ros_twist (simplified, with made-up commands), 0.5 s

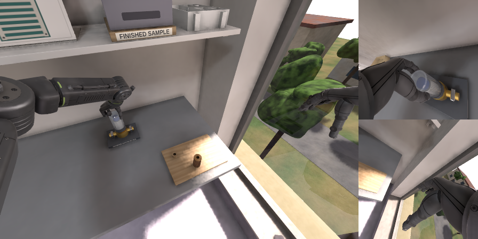R 372 -382 1163, 0 0 -100, 100 0 0, 81, tips 13 -10 103, 18 89 104, 3 90 105, -11 90 102, -24 88 86. L 642 272 967, 0 0 -100, -36 -93 0, 50, tips 13 -7 105, 20 -70 105, 5 -70 105, -8 -34 55, -18 -33 50. Base. Camera 136 -7 1412, 72 -4 -69, -6 -100 0

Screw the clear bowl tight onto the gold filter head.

right_twist: {linear: {x: 0.000, y: 0.001, z: 0.000}, angular: {x: 0.00, y: 0.00, z: 0.00}}
right_gripper: {position: 0.081}
right_thumb: {thumb_x: 0.000, thumb_y: 0.000, thumb_z: 0.000}
right_index: {index_x: 0.000, index_y: 0.000, index_z: 0.000}
right_middle: {middle_x: 0.000, middle_y: 0.000, middle_z: 0.000}
right_ring: {ring_x: 0.000, ring_y: 0.000, ring_z: 0.000}
right_little: {little_x: 0.000, little_y: 0.000, little_z: 0.000}
left_twist: {linear: {x: 0.002, y: 0.001, z: -0.001}, angular: {x: 0.00, y: 0.00, z: -0.48}}
left_gripper: {position: 0.033}
left_thumb: {thumb_x: 0.001, thumb_y: -0.020, thumb_z: -0.001}
left_index: {index_x: -0.001, index_y: 0.009, index_z: 0.000}
left_middle: {middle_x: 0.000, middle_y: 0.010, middle_z: 0.000}
left_ring: {ring_x: 0.000, ring_y: 0.001, ring_z: -0.003}
left_little: {little_x: 0.000, little_y: 0.000, little_z: 0.000}
cmd_vel: {linear: {x: 0.000, y: 0.000}, angular: {z: 0.000}}
